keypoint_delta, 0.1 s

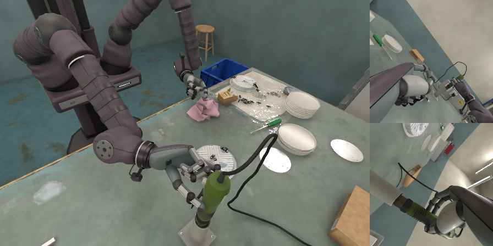R 66 372 160, 56 -1 -83, 83 0 56, 28, tips 6 23 143, 23 65 140, 3 66 139, -9 33 71, -22 32 63. L 33 423 597, -36 0 -93, -93 0 36, 0, tips 35 -89 106, 29 -118 140, 5 -31 67, -8 -29 61, -21 -30 57. Camera 596, 4 70 71, 100 -6 0

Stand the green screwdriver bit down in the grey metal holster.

R498485499510504508486504491t509524495i499488496m501487496r500500500l500500500 L500500500t500500500i500499499m500500500l500500500
